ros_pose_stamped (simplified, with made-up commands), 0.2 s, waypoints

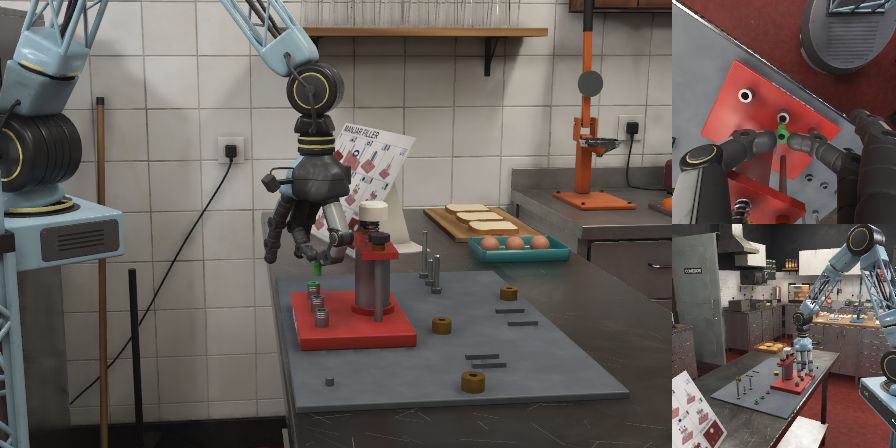R 362 -426 122, 0 0 -100, 6 100 0, 12, tips 0 -21 158, 30 94 176, 0 14 160, -30 94 176. Base. Camera -505 -1506 465, 63 75 -20, 77 -64 0
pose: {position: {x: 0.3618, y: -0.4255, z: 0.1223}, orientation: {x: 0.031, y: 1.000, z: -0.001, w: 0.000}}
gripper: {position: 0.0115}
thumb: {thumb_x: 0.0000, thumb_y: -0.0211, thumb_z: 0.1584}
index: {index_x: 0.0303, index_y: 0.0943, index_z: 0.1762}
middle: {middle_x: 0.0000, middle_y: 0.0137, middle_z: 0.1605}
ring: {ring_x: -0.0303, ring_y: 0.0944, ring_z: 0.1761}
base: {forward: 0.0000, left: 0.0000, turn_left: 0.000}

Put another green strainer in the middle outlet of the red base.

pose: {position: {x: 0.3619, y: -0.4259, z: 0.0981}, orientation: {x: 0.031, y: 1.000, z: -0.003, w: 0.001}}
gripper: {position: 0.0000}
thumb: {thumb_x: 0.0000, thumb_y: -0.0167, thumb_z: 0.1559}
index: {index_x: 0.0303, index_y: 0.0943, index_z: 0.1763}
middle: {middle_x: 0.0000, middle_y: 0.0065, middle_z: 0.1565}
ring: {ring_x: -0.0303, ring_y: 0.0942, ring_z: 0.1768}
